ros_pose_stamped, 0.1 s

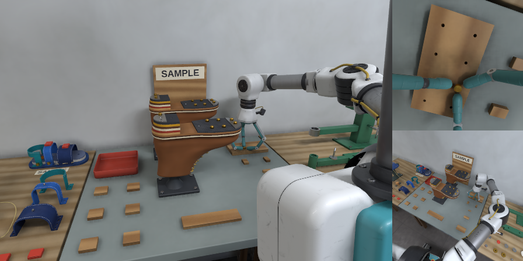R 739 -265 -4, 0 0 -100, -93 36 0, 20, tips 0 -16 168, 14 8 168, -14 8 168. Base. Camera -76 247 485, 87 -32 -38, -34 -94 0
pose: {position: {x: 0.7389, y: -0.2652, z: -0.0037}, orientation: {x: -0.564, y: 0.826, z: 0.000, w: 0.000}}
gripper: {position: 0.0195}
thumb: {thumb_x: 0.0000, thumb_y: -0.0161, thumb_z: 0.1679}
index: {index_x: 0.0142, index_y: 0.0082, index_z: 0.1676}
middle: {middle_x: -0.0139, middle_y: 0.0078, middle_z: 0.1677}
base: {forward: 0.0000, left: 0.0000, turn_left: 0.000}

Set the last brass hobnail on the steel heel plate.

pose: {position: {x: 0.7390, y: -0.2651, z: -0.0063}, orientation: {x: -0.564, y: 0.826, z: 0.000, w: 0.001}}
gripper: {position: 0.0196}
thumb: {thumb_x: 0.0000, thumb_y: -0.0157, thumb_z: 0.1679}
index: {index_x: 0.0135, index_y: 0.0080, index_z: 0.1676}
middle: {middle_x: -0.0134, middle_y: 0.0076, middle_z: 0.1679}
base: {forward: 0.0001, left: -0.0002, turn_left: 0.000}
